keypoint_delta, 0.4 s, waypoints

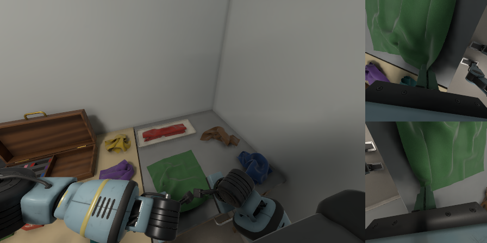R 110 545 250, -13 93 34, -32 -37 87, 2. L -72 546 184, -14 93 35, 31 38 -87, 2. Base. Head -17 37. Camera 1397, 0 60 80, 100 0 0

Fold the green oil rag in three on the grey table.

R500500500501501496498498503 L500501498501499501501499501 B500500500
